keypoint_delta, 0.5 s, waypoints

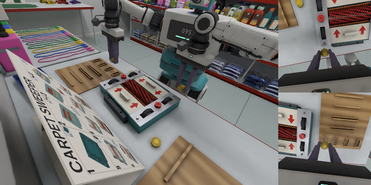R -112 325 646, 0 100 1, -65 -1 76, 34. L 221 333 449, 0 100 -1, -65 1 76, 34. Base. Camera 428, 5 65 76, 100 -8 0

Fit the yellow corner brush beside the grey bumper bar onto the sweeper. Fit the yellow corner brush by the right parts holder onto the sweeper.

R494500376477500523522501471 L466492478521499474477500526
